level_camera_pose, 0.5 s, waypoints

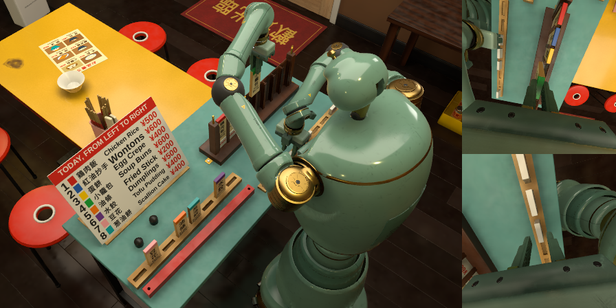R 217 1243 940, 0 100 0, 78 0 -63, 31. L 89 1003 1105, 0 100 -1, -78 1 63, 11. Base. Camera 2119, 0 80 60, 100 -1 0
R554811485500600500578500437031 L522751526500600499422501563011 B500500500

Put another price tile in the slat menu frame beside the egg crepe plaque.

L519751533500600500422500563000
